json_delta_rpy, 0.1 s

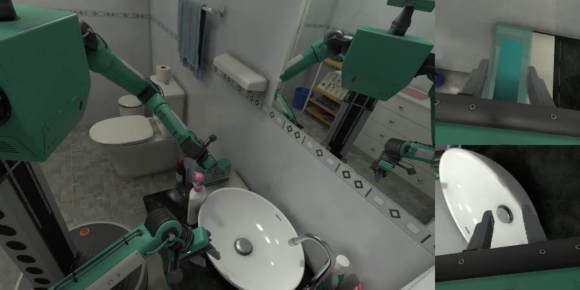R 558 -219 184, 62 5 -78, -77 -12 -62, 40. L 605 272 106, 63 30 -71, 43 -90 0, 52. Base. Camera 487 -559 852, 10 80 -60, 99 -3 13

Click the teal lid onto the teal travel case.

{"left": {"position": {"x": -1.1, "y": 1.0, "z": -1.0}, "grip": 0.40}}
